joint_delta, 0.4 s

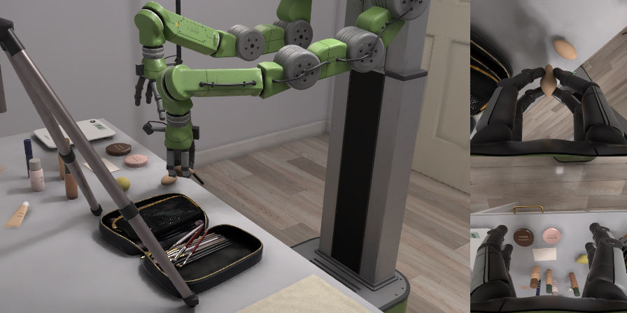R joints 6 0 73 40 118 150 22, 546 -250 906, 0 0 -100, 0 100 0, 126, tips 18 -74 147, 18 74 147, -18 74 147, -18 -74 147. L joints -16 39 27 27 149 121 -157, 605 -5 817, -14 -15 -98, -67 -71 21, 10, tips 18 13 146, 18 -13 146, -18 -13 146, -18 13 146. Torso joints 665. Camera 1298 1158 1450, -55 -74 -40, -81 59 2

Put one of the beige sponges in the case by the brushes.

L505500520494484527482490t500498499i500502500m500502500r500498500
